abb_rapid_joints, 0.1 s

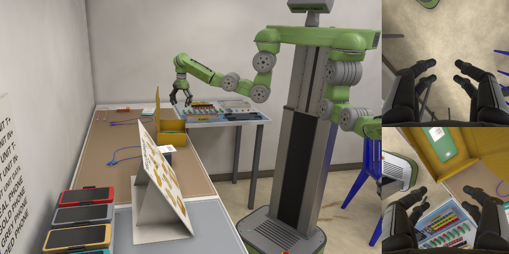R joints 62 1 91 22 64 -152 69, 303 -604 974, 1 1 -100, 39 -92 0, 70, tips 19 -43 147, 18 43 147, -18 43 147, -18 -43 147. L joints 50 -3 86 30 59 -147 -45, 375 550 935, 0 0 -100, -59 81 0, 36, tips 18 26 146, 18 -26 147, -18 -26 146, -18 26 147. Torso joints 674. Base. Camera 1388 696 1464, -63 -69 -35, -75 66 3
T_ROB_R: MoveAbsJ [61.8,1.0,90.9,22.2,64.0,-151.7,68.7], vmax, fine, tool0;
T_ROB_R: g_MoveTo 70.0;
T_ROB_R: Set_thumb [18.7,-43.1,147.0];
T_ROB_R: Set_index [18.4,42.9,147.0];
T_ROB_R: Set_middle [-18.4,42.7,146.6];
T_ROB_R: Set_ring [-18.4,-42.7,146.9];
T_ROB_L: MoveAbsJ [50.4,-3.1,85.5,29.6,59.2,-146.6,-45.4], vmax, fine, tool0;
T_ROB_L: g_MoveTo 35.8;
T_ROB_L: Set_thumb [18.0,25.7,146.5];
T_ROB_L: Set_index [18.4,-26.2,147.1];
T_ROB_L: Set_middle [-18.4,-26.3,146.3];
T_ROB_L: Set_ring [-18.4,25.5,146.6];
Set_torso [673.8];
Set_base [0.0,0.0,0.0];

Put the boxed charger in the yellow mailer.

T_ROB_R: MoveAbsJ [66.7,5.0,91.2,18.1,63.7,-151.6,71.6], vmax, fine, tool0;
T_ROB_R: g_MoveTo 71.2;
T_ROB_R: Set_thumb [18.7,-43.5,147.0];
T_ROB_R: Set_index [18.4,43.7,147.0];
T_ROB_R: Set_middle [-18.4,43.2,146.6];
T_ROB_R: Set_ring [-18.4,-43.5,147.0];
T_ROB_L: MoveAbsJ [50.3,-3.2,85.6,29.8,59.1,-146.5,-45.4], vmax, fine, tool0;
T_ROB_L: Set_thumb [18.0,25.5,146.1];
T_ROB_L: Set_index [18.4,-26.7,147.2];
T_ROB_L: Set_middle [-18.4,-26.6,146.4];
T_ROB_L: Set_ring [-18.4,25.7,146.3];
Set_base [-0.1,0.0,0.0];
